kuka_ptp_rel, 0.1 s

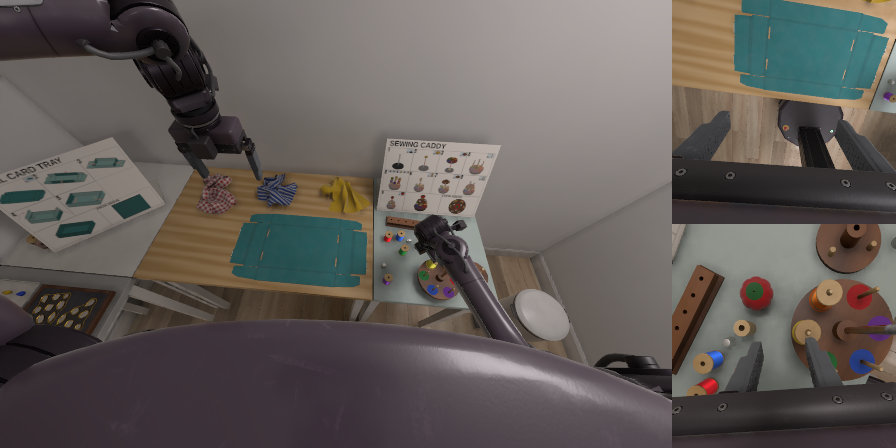R joints -1 24 -16 95 -10 -85 94, 461 -303 117, 16 -34 -93, -91 -42 0, 44. L joints 139 45 -131 108 -77 30 145, 462 249 463, 0 0 -100, 0 -100 0, 110. Torso joints 876. Base. Camera 123 3 822, 52 3 -85, 5 -100 0

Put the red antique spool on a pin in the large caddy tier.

R: PTP_REL {A1 3.38, A2 -0.35, A3 -2.52, A4 -2.77, A5 -5.00, A6 1.24, A7 2.81}
L: PTP_REL {A1 0.07, A2 0.00, A3 0.03, A4 0.05, A5 -0.05, A6 0.04, A7 0.03}
